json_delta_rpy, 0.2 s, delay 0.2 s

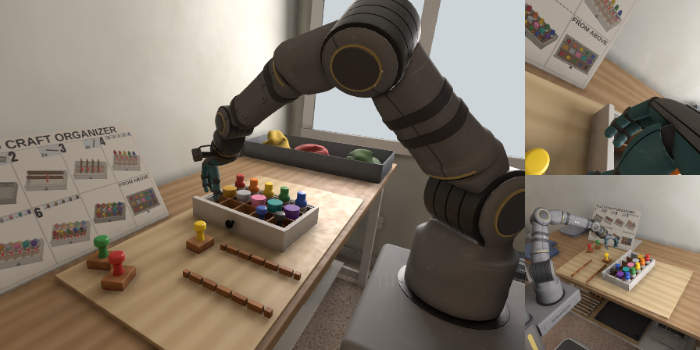R 570 -35 141, 1 0 -100, 86 -51 1, 40, tips 12 13 104, 18 66 105, 3 65 105. Base. Camera 118 490 421, 48 -82 -32, -85 -52 4

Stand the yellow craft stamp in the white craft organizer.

{"arm": {"position": {"x": -0.1, "y": -0.4, "z": 0.1}, "grip": 0.50}, "base": {"forward": 0.1, "left": 14.9, "turn_left": 0.0}}
